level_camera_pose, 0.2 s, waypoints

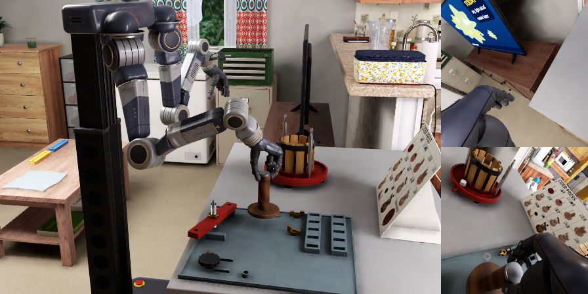R 127 542 1355, 0 100 0, 84 0 54, 27, tips 15 24 124, 24 66 125, 6 66 125, -10 43 56, -22 42 51. L -12 460 2077, -2 100 -9, -63 -8 -77, 96, tips 15 12 123, 21 -106 124, 4 -106 125, -13 -107 122, -28 -104 102. Base. Camera 715, 0 32 95, 100 1 0
R532636589500600500584500554027t500500500i500500500m500500500r500500500l500500500 L497615769498600491437492423096t500500500i500500500m500500500r500500500l500500500 B500500500

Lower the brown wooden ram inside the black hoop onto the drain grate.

R534628594500600500585500553012t502521494i498490497m500490496r500499500l501499500 L497615769498600491437491423096
